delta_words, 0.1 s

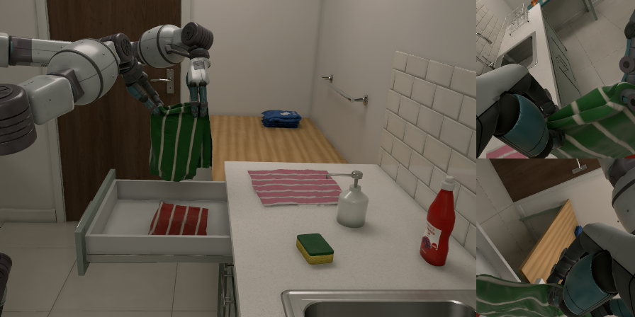R -247 337 1397, 57 82 8, -14 0 99, 0, tips 22 49 151, 29 69 154, 6 69 153. L -117 341 1416, 4 100 1, -21 0 98, 1, tips 22 -49 151, 30 -70 154, 6 -70 153. Base. Camera 1503, 2 33 94, 100 -5 0

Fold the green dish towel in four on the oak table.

R away 1 tipaway 0 open 1t501506498i500494498m500499499 L away 1 tipaway 0 close 1t500494498i500505498m500502499 B508529500
